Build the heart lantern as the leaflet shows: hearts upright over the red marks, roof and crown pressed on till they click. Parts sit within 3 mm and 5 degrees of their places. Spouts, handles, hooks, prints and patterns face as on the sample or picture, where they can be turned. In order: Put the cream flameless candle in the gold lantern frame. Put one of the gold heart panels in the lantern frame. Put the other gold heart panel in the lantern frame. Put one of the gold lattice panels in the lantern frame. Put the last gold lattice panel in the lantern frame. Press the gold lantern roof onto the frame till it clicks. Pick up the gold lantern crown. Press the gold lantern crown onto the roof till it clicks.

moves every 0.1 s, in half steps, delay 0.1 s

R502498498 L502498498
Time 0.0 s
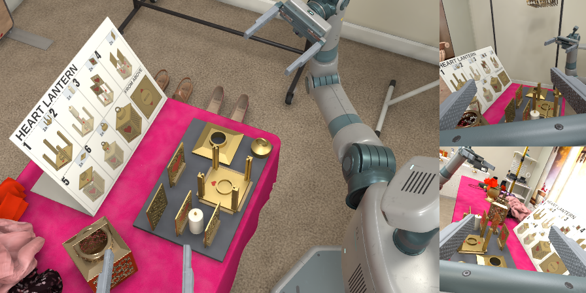C556 R530719469430507429429479568128e585798515 L470706337498507600599490502128e504774242

B495500500
B482500500
B466500500
B455500500
B452500500
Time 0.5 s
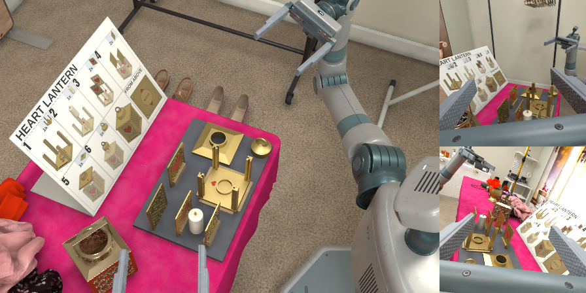C556 R543719469430507429429479567128e598798516 L483706337499507600599490502128e517774241

B459500500
B473500500
hold
hold
hold
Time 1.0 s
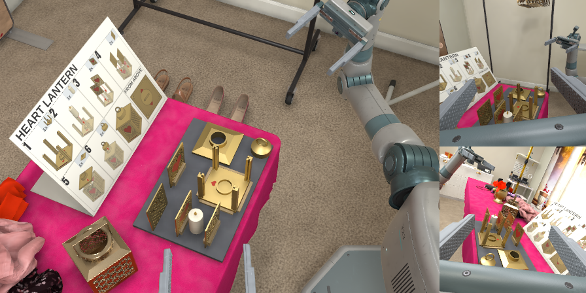C556 R555719470430507429429479568128e611798516 L495706337498507600599490502128e529774242

hold
hold
hold
hold
hold
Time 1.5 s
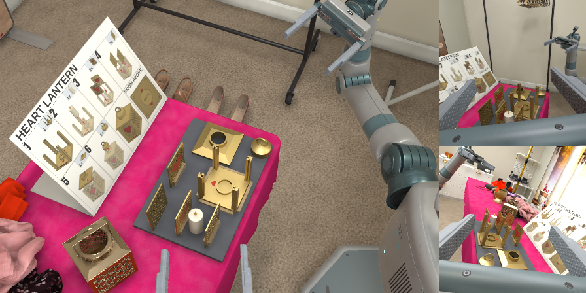C556 R555719469430507429429479568128e610798516 L494706337498507600599490502128e529774242

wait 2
R498500498498498498500
R496502498496498496500e492504497
R492504495493498493500e486504497
R490504495491496491500e482504496
R487506493491496489500e482506496
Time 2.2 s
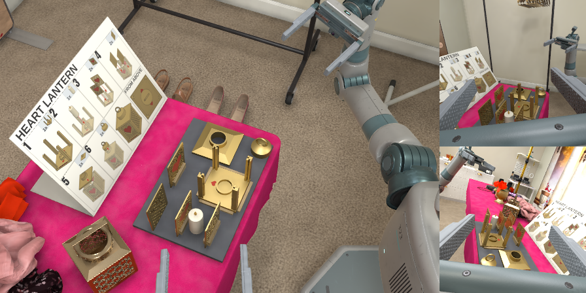C556 R553720469431507428428484567128e608799515 L494706337498507600599490502128e529774242

R485508492489494487500e478506494
R481510490487494485500e477506494
R479510490486492483500e471510491
R473510487486490481500e465508491
R472510483486490481500e461506490
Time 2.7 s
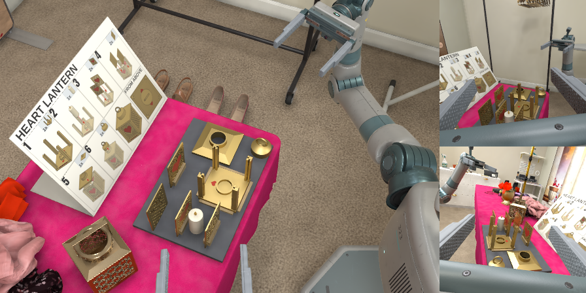C556 R548723467436508423423499564128e603801514 L494706337498507600599490502128e529774242

R466512479486488479500e457508488
R462512476484488478500e453510485
R459512472484486476500e449508483
R455510467486486477500e443506482
R454510461486486475500e440502480
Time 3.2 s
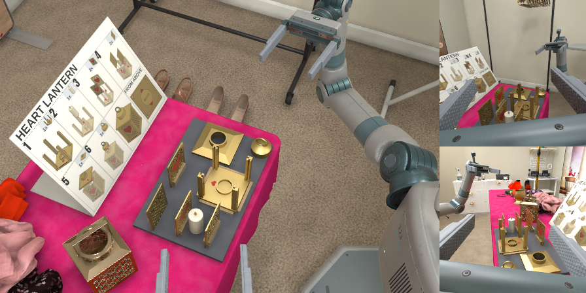C556 R541725463445508417419518556128e595802511 L494706337498507600599490502128e529774242

R450508455488484475500e438498480
R449506449489484473500e434496477
R448504441491482473500e430492475
R446504434493482471500e426488473
R447502426495482471500e425480470
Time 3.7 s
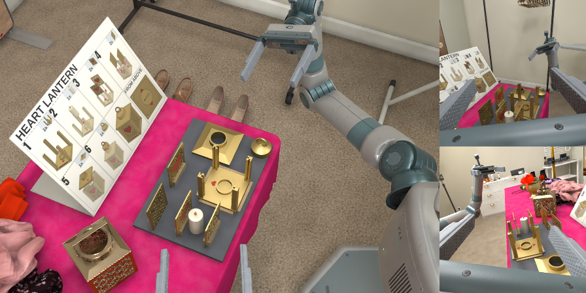C556 R529727453458511410418539543128e581801507 L494706337498507600599490502128e529774242

R449500421497482470500e425478469
R452498413499482470500e421472464
R453498407503482468500e419466462
R455498401507482469500e421458462
R460496398509482467500e422450460
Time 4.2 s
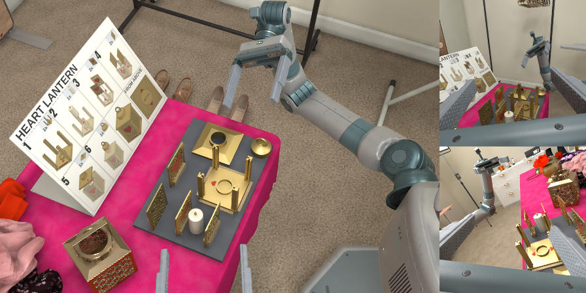C556 R517728432477520405426559530128e561794498 L494706337498507600599490502128e529774242

R464496394513484467500
R469498390517488468500
R473498389519490470500e432432457
R477500387523492470500e438428458
R479502389525494472500e442422456
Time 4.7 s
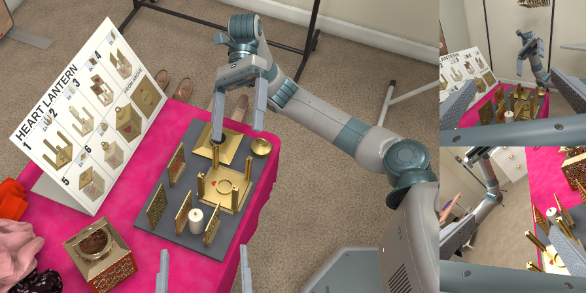C556 R510728411493534406437572531128e548783491 L494706337498507600599490502128e529774242

R483506390529496475500e444418452
R486510394531498475500e450412453
R488512400532502477500e457410452 Le498502504
R489516406534506479500e464408454
R490518415536510481500e469404451
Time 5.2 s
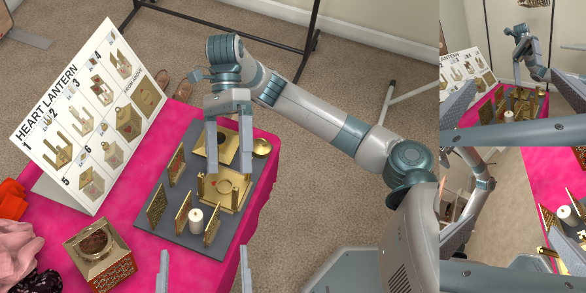C556 R506730388504555417451574546128e536764481 L494706337498507600599490502128e529774242

R491520423538512484500e475404451
R491522433540516486500e482406454
R488522441539518488500e488404455
R487524450539520490500e494404455
R484522462539524492500e500404456
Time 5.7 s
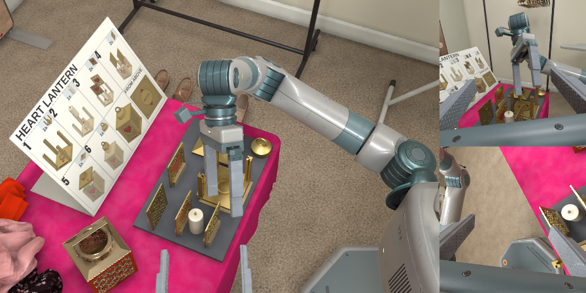C556 R503735372505576436466562571128e531743471 L494706336498507600599490502128e529774242

R483520472537526496500e506408458
R482518482536528498500e512412461
R481516492534528499500e516414461
R478514500534530501500e520416462
R475510508532530503500e522422464
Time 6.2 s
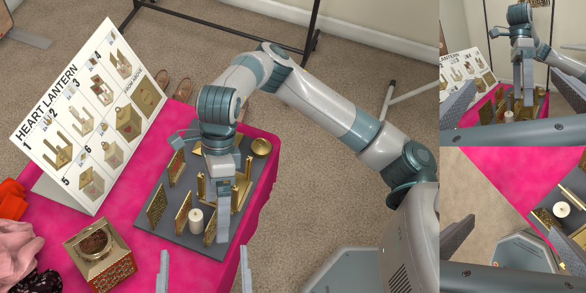C556 R499740367498591459484540590128e532723462 L494706336498507600599490502128e529774242

R474506516530530505500e524426464
R474500522527530507500e525430466
R475496526525530507500e527434469
R477492528525530509500e529438471
R479490532523530508500e529444473
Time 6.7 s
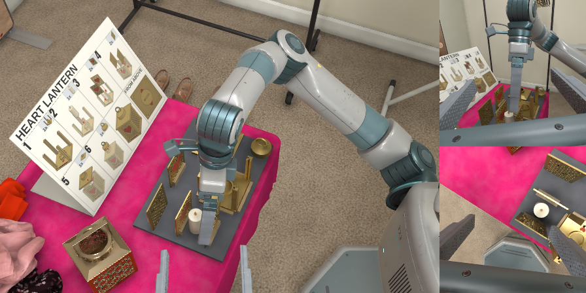C556 R493741371488597481505519598128e538706455 L494706336498507600599490502128e529774242

R481488534521528510500e529450475
R481486534517526510500e526454476
R483484532515524510500e526458478
R485482531513522507500e522464480
R489484529513518507500e520470482
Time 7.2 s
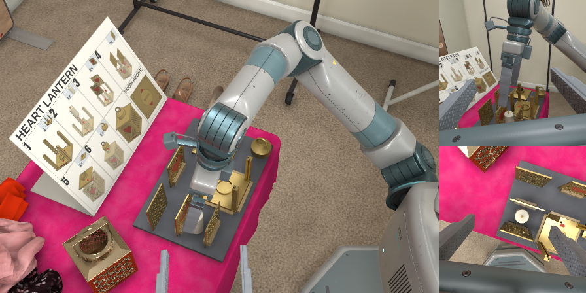C556 R489738378480598499524506597128e545695450 L494706336498507600599490502128e529774242

R491484527511516507500e518474484
R492486523509514507500e515480487
R494486520508512505500e511484489
R496490516506510505500e507488491
R499492510e505494494
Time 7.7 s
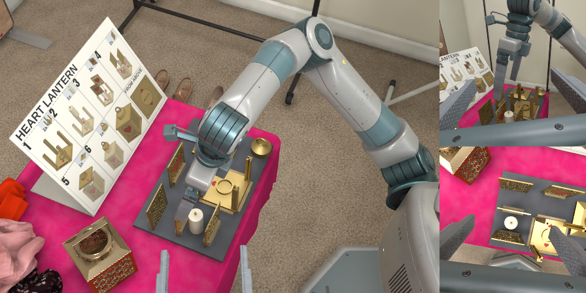C556 R486735383476597508535501594128e549689447 L494706336498507600599490502128e529774242

R499496506e502498496
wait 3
R502498502
hold
R504496504
hold
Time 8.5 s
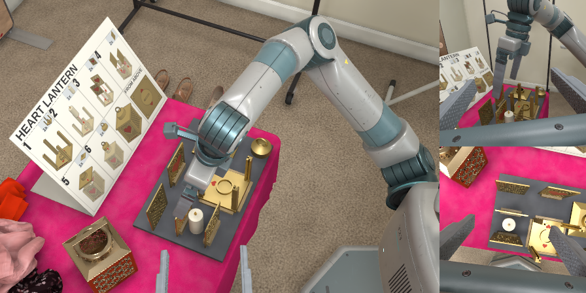C556 R486735384475596510536500593128e550687446 L494706336498507600599490502128e529774242

hold
hold
hold
R500520500502500504460
R498544498501500506460
R496574498503500510460
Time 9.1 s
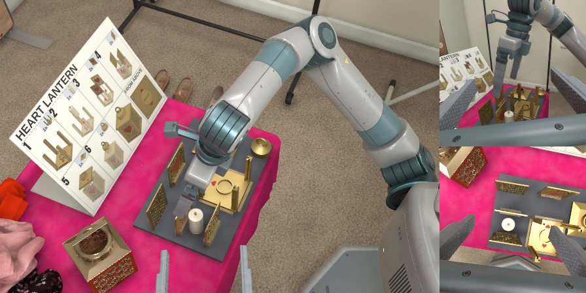C556 R486735384474596510536500593116e550687446 L494706336498507600599490502128e529774242

R494590495505500511471
R496584498505500511500
R498566498503500508500
R500536498
R502516500
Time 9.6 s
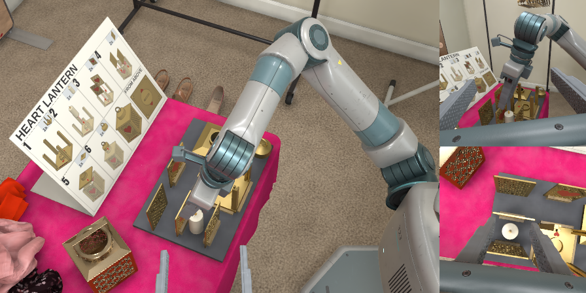C556 R485753383467593513536500593059e547692449 L494706336498507600599490502128e529774242

hold
hold
hold
R502526500
R500554500
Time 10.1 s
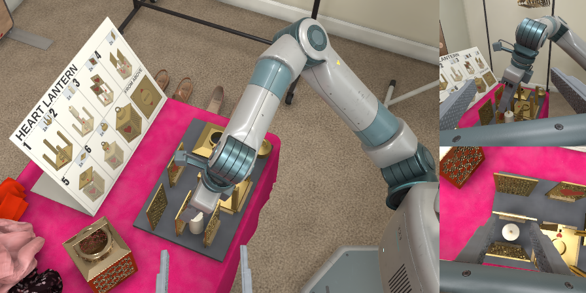C556 R485754383467593513536500593059e547692450 L494706336498507600599490502128e529774242

R500580502
R500586502e478528504
R502576500
R504560500
R504536500
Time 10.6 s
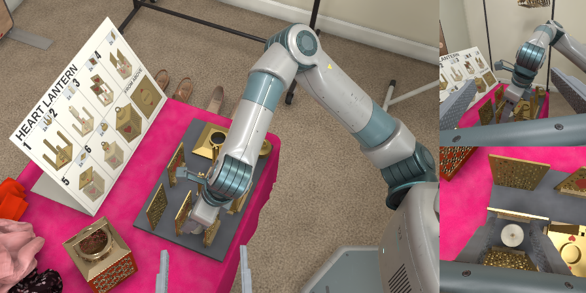C556 R484772383467593513536500593059e543698451 L494706336498507600599490502128e529774242

hold
hold
hold
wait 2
R500498500500500500468
hold
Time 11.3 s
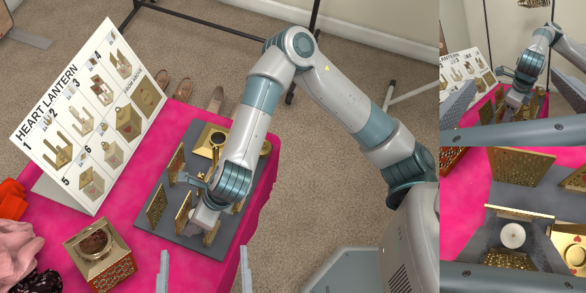C556 R485774383467593513536500593059e542699451 L494706336498507600599490502128e529774242

hold
hold
R502486502
R502462502
R502432500500500500490
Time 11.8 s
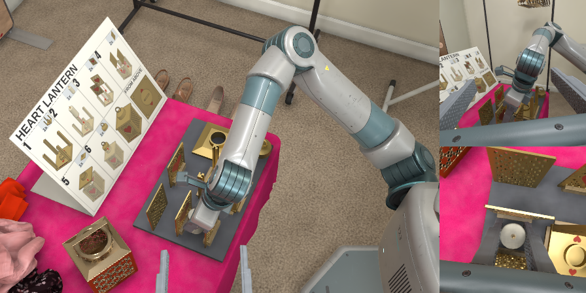C556 R484773383467593513536500593034e542699451 L494706336498507600599490502128e529774242

R504404500
R502386500
R502378502
R507386509500492500500
R516402520498480498500e530478519
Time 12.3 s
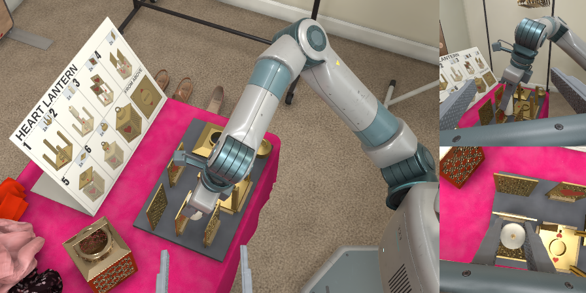C556 R484752383467594513536500593034e547692450 L494706336498507600599490502128e529774242

R523430532498470498500
R528462541498462496500
R530486543499458494500
R532496543499456494500
R534500544501456494500
